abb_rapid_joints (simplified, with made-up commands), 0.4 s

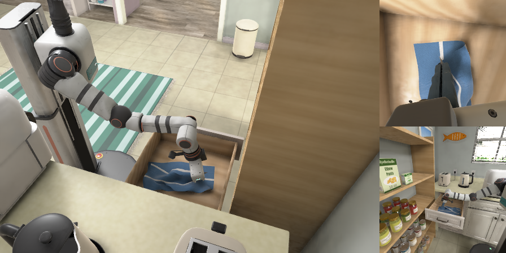R joints 47 8 50 8 -80 -16, 598 -282 789, 29 3 -96, 18 -98 3, 1. Torso joints 726. Camera 581 -949 1699, -4 71 -70, 100 8 3
MoveAbsJ [47.2,7.9,49.5,8.3,-80.3,-15.8], v10, fine, tool0;
g_MoveTo 1.4;
Set_torso [726.3];

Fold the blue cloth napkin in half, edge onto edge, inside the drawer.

MoveAbsJ [47.3,10.2,54.5,10.1,-83.0,-10.1], v100, fine, tool0;
g_MoveTo 0.0;
